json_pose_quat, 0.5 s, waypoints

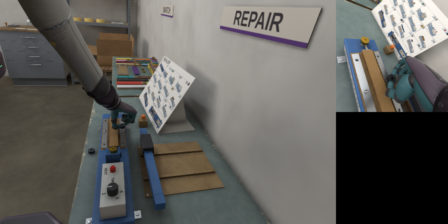R 519 83 77, 0 0 -100, 77 64 0, 10, tips 17 29 107, 18 62 108, 7 45 63, -10 43 56, -22 42 50. Base. Camera 497 -621 511, 25 86 -45, 97 -24 8
{"arm": {"position": [0.519, 0.083, 0.077], "rotation": [0.000, -0.426, -0.905, 0.002], "gripper": 0.010, "thumb": [0.017, 0.029, 0.107], "index": [0.018, 0.062, 0.108], "middle": [0.007, 0.045, 0.063], "ring": [-0.010, 0.043, 0.056], "little": [-0.022, 0.042, 0.050]}, "base": [0.000, 0.000, 0.000]}

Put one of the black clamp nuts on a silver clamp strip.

{"arm": {"position": [0.517, 0.083, 0.075], "rotation": [0.001, -0.422, -0.906, 0.002], "gripper": 0.000, "thumb": [0.017, 0.034, 0.105], "index": [0.019, 0.055, 0.105]}}
